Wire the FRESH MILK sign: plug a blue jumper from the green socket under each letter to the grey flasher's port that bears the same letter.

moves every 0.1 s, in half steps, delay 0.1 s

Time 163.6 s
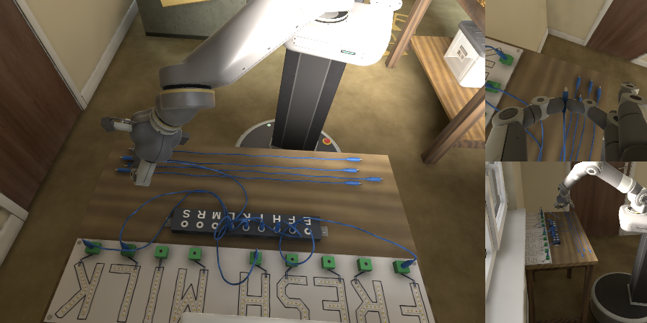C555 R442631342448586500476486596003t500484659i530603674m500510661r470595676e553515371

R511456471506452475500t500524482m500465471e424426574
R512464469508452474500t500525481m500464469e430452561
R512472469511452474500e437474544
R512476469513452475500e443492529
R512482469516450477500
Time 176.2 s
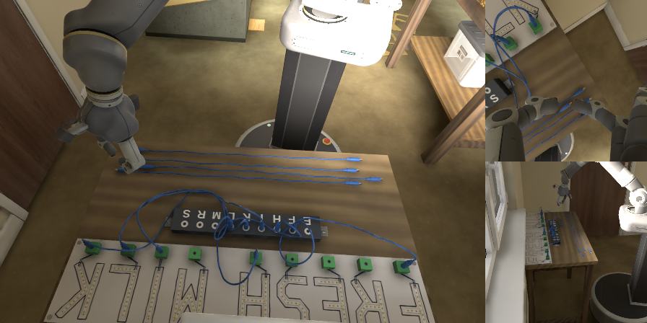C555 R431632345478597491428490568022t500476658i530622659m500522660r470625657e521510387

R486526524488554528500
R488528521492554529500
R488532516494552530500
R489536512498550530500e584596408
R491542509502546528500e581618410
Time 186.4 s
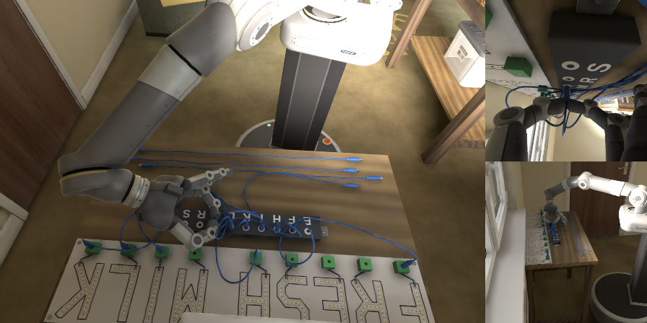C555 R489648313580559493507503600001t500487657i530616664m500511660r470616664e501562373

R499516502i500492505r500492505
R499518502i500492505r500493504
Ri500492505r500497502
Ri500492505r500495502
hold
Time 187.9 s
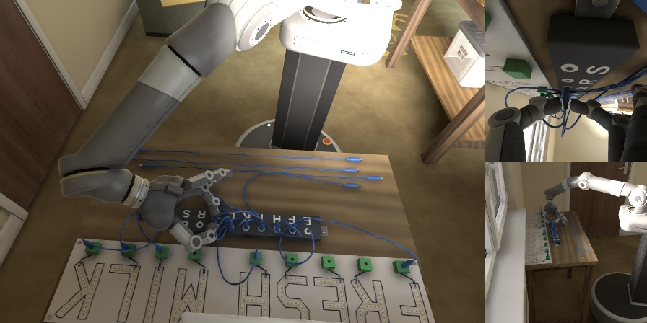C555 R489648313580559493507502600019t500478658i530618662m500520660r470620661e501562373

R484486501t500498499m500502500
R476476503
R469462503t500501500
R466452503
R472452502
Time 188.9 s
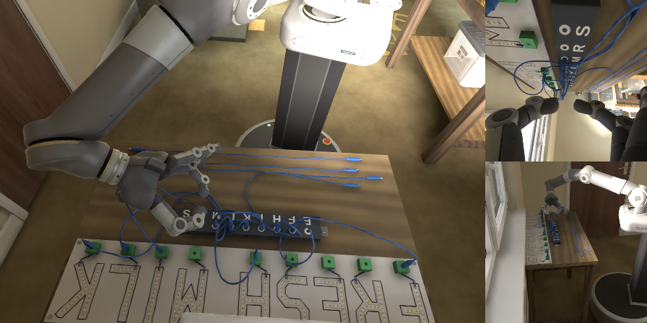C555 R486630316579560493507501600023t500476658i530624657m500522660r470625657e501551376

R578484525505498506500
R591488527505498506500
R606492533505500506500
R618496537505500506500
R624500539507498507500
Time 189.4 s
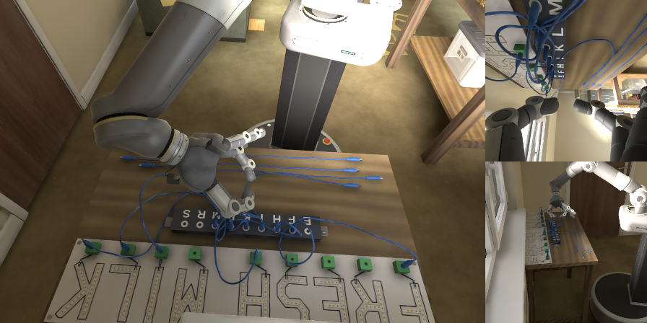C555 R515626325576565495508498600023t500476658i530624657m500522660r470625657e527521374

R626504537507498507500
R627510538507498507500
R624516539509498509500
R623520538509498509500
R620530538509498509500
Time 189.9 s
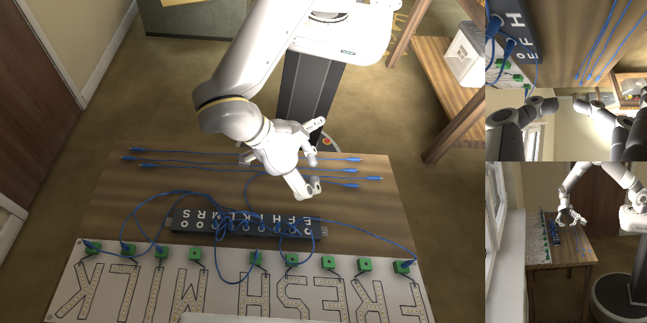C555 R547629335571571500508493599023t500476658i530624657m500522660r470625657e547509377

R617544536509498511500
R601560530509498511500
R577576522508500510500
R546580515505500506500
R520568507
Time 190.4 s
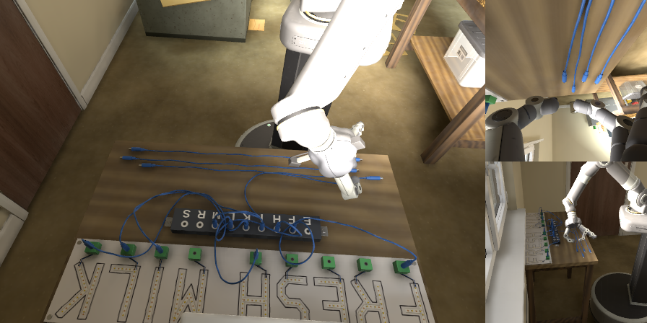C555 R574648343564577506508485599023t500476658i530624657m500522660r470625657e568511374

R504544501
hold
R497502500
hold
R500500500
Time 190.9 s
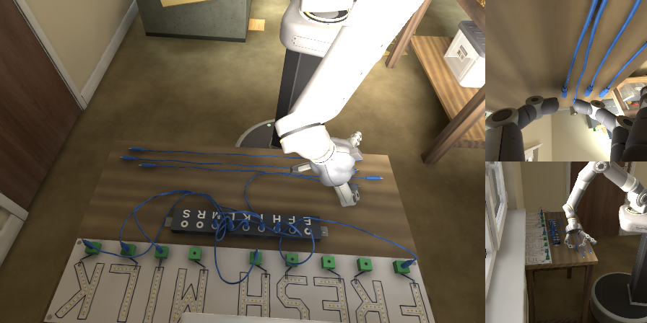C555 R575654344564577506508485599023t500476658i530624657m500522660r470625657e568515371

R500504500t500504500m500495500
R499514502
R497520500t500504500m500495500
R498518499t500503500m500495500
R500512500t500503500m500495500
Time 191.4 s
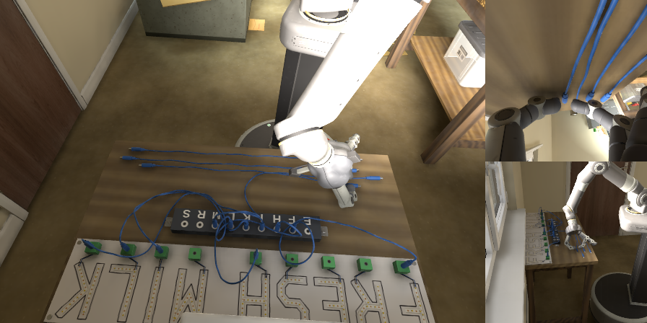C555 R575658343564577506508485599013t500480658i530624657m500517660r470625657e568518369

R500508500t500503500m500495500
R500506500t500504500m500495500
Rm500495500
R500506503t500503500m500495500
Rt500504500m500501500
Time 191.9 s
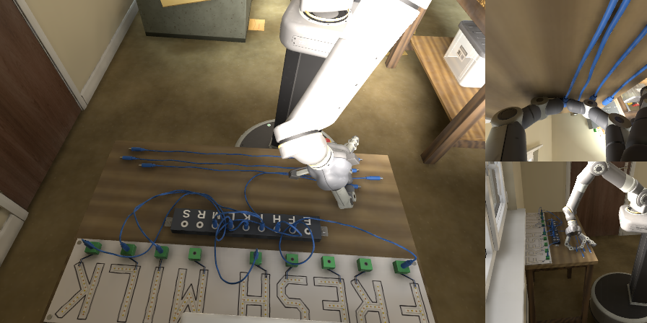C555 R575658343564577506508486599004t500484657i530624657m500511661r470625657e568519368

R500504503t500507496i500497502m500487492r500498502
R500500503t500515491i500493506m500474481r500495505
R499494504t500521485i500492506m500465470r500491508
R500484503t500520486i500492506m500466473r500491507
R500474500t500519487i500492506m500469477r500492506
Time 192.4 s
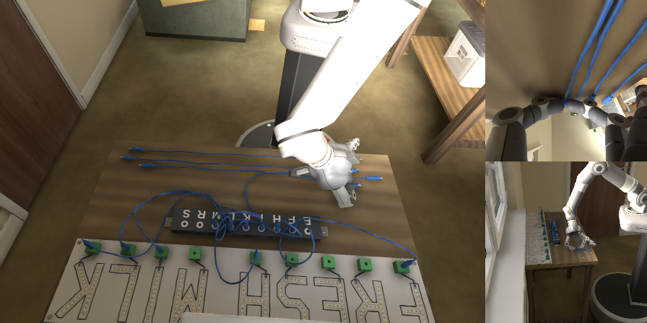C555 R575657344564577506508486599003t500485658i530616663m500511660r470617663e568517369

R500466500t500516489i500492505m500474482r500492506
R500466500t500513492i500492505m500478486r500492505
R500470500t500511493i500492505m500481488r500492505
R500480500i500492505r500493505
R500490500i500492505r500492504
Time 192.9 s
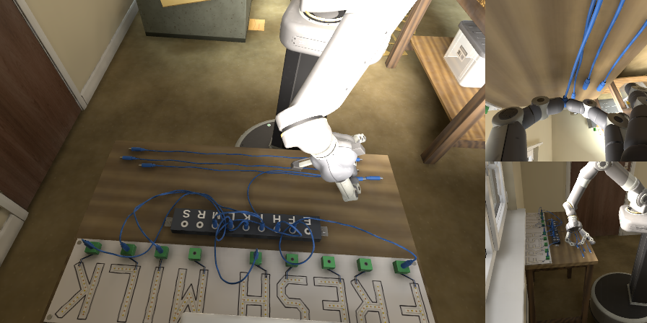C555 R575649344564577506508486599003t500484659i530606670m500511661r470606671e568512373

Ri500491504r500495503
Ri500492504r500502498
hold
R497484498500498503500
R491456496499496504500
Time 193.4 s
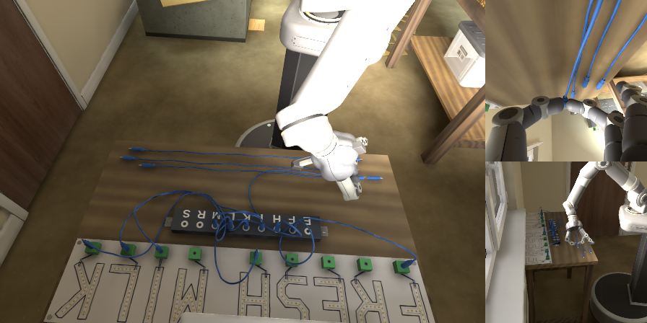C555 R574647343563577507507485599003t500484659i530595676m500511661r470600675e569510375

R474432489499490512500e516458540
R448418480499480522500e521456547
R424420469498472530500t500514491m500477485
R407430462495468535500t500516489m500474482
R396444456492466539500t500518487m500471478
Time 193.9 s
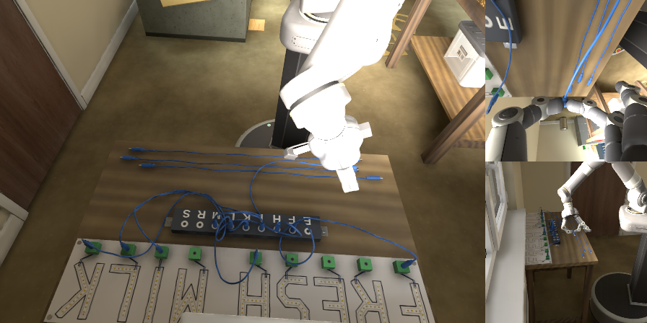C555 R557627337542590515490488599003t500485659i530595676m500510661r470601675e572499386

R390458455490464542500t500520485m500468474
R387468452486464541500t500522483m500465471
R387476452484464540500t500523482m500464469
R390486455481464541500
R396494454480464539500
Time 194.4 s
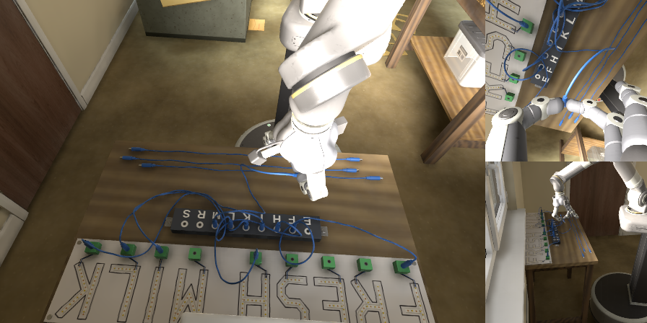C555 R526619325501600509461492592003t500485659i530595676m500510661r470601675e574499387

R399498456475464539500
R402504458472466536500
R408508460470466535500
R414514462469466534500
R428518467470470528500
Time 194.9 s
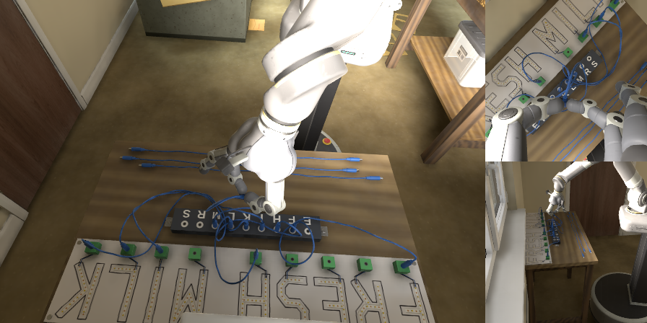C555 R499621312471593480435496576003t500485659i530595676m500510661r470601675e571498387

R447516475476478520500
R461514482480484515500
R469514485481484513500
R469514485482484515500
R470516486485486511500
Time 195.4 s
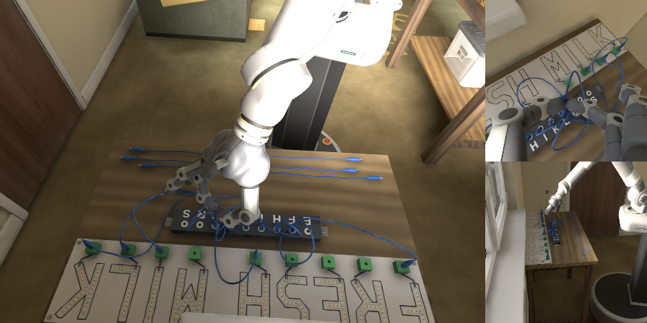C555 R487625306463582457423498563003t500485659i530595676m500510661r470601675e556496389

R476518488484488508500
R478516489483488507500
R479516488483488507500e421510511
R479518488484488508500e436516504
R477534484481484509500e424534493
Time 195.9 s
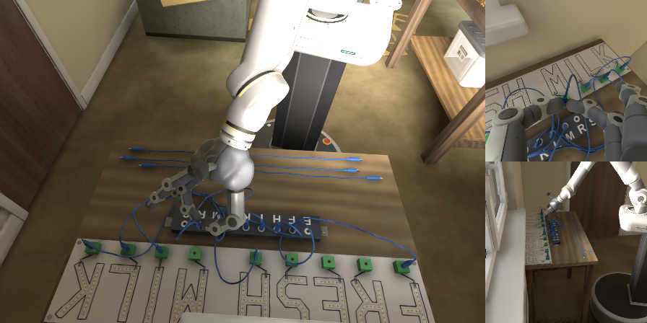C555 R481629303462572442416499554003t500485659i530595676m500510661r470601675e535498392

R471556479473478510500e401558484
R477566481475482507500e408568477
R491562489
R499540494
R501518498t500524482m500463469
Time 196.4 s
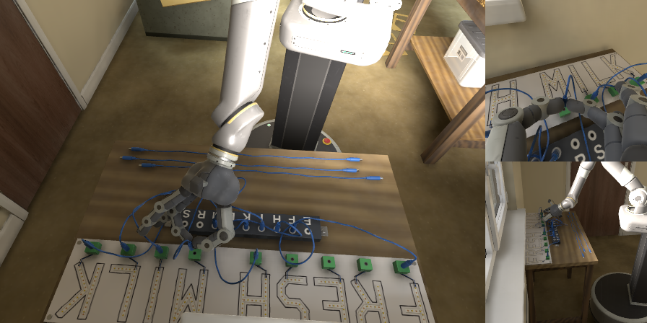C555 R477643298466561428410502544003t500485659i530595676m500510661r470601675e518512386

Rt500522485i500498501m500467474r500506497
R502500501500498500500t500519488i500493503m500471479r500503498
R502500501t500516490i500492503m500475483r500501499
Rt500513492i500495502m500479487
Ri500500499r500498501
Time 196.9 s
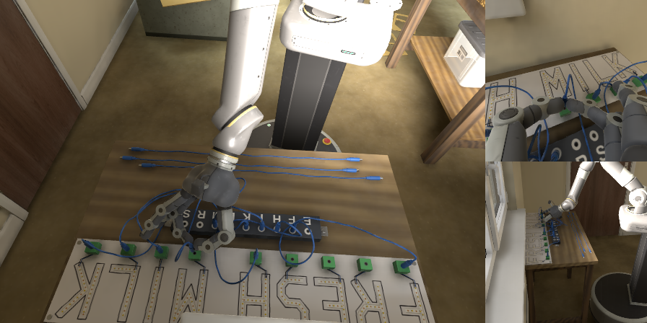C555 R477644298466561428410502544002t500485659i530589678m500510662r470603673e518512386

Ri500503499m500479486r500498501
R500504500
R503510500499500502500i500503499
R503514500
R502512501
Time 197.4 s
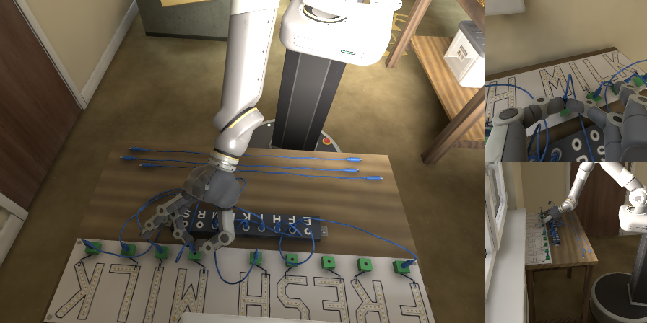C555 R477646298466560428410501544002t500485659i530594677m500510662r470601674e517514385

R500510500
R500508500
R500506500
R500504500t500515491m500477485
R500506500
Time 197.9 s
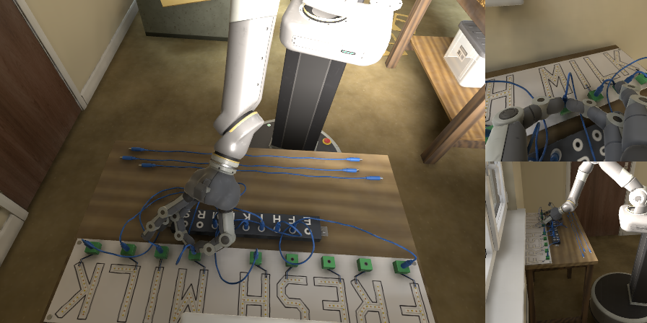C555 R477647298466560428410501544002t500485659i530594676m500510662r470601674e517515384

R500506500t500517489m500474481
R500506500t500519487m500470478
Rt500521485m500467475
R500508500t500523483m500465471
Rt500525481m500462467
R500508503
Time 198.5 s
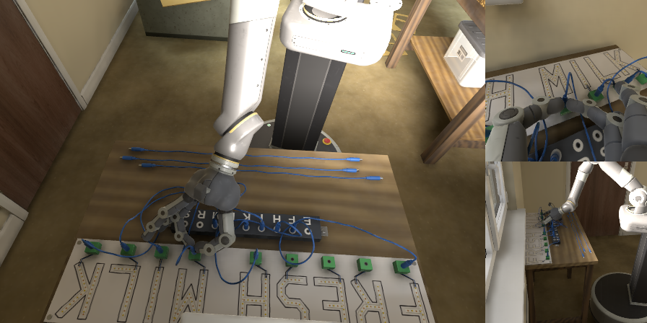C555 R477648298466560428410501544002t500485659i530594676m500510662r470601674e516516384

R500510503
hold
hold
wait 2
R499510502
hold
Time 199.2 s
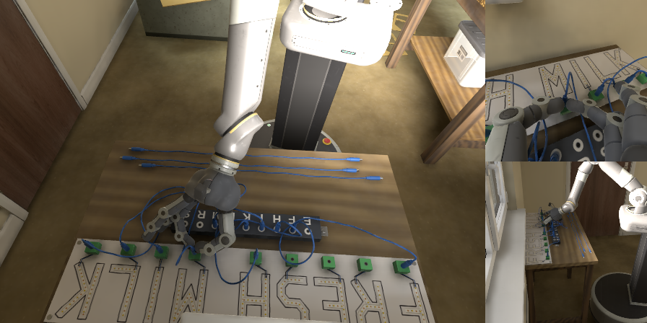C555 R477648298466560427410501544002t500485659i530594676m500510662r470601674e516516384

hold
R500510503
hold
hold
R499506502i500501500m500463468
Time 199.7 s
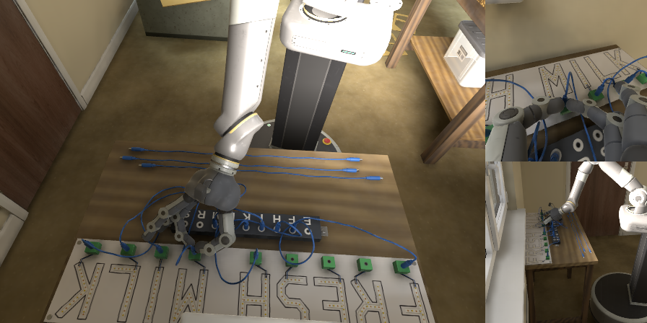C555 R477648298466560427410501544002t500485659i530594676m500510662r470601674e516516384

R499502502t500519486i500508496m500471477r500506496
R499500502t500506494i500520489m500490491r500516489
R499498502t500497498i500520488m500505497r500517488
R498494499t500495499i500516490m500508498r500515489
R496490495t500495499i500515489m500509499r500512491
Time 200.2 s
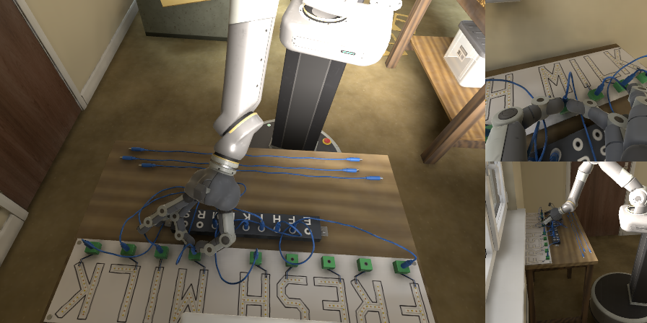C555 R477648298466560428410501544004t500484658i530612667m500511659r470615664e516516384

R495494489m500506501
R495498487t500499500m500501501
R497500490
hold
hold
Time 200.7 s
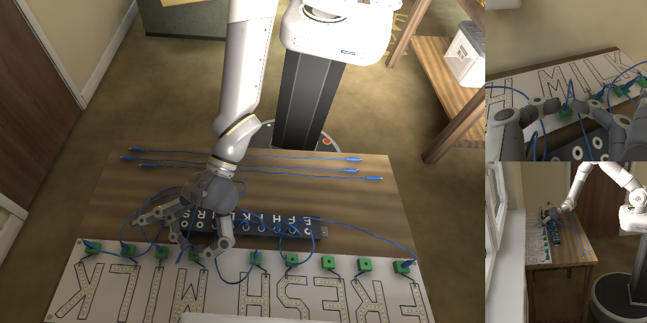C555 R476647296466560428410501544014t500480658i530624657m500517660r470625657e516516384

hold
R500498500t500506500m500495500
R502498501
Rm500495500
R500502500t500504500m500495500
R500504500t500502498i500499501m500493496r500499501
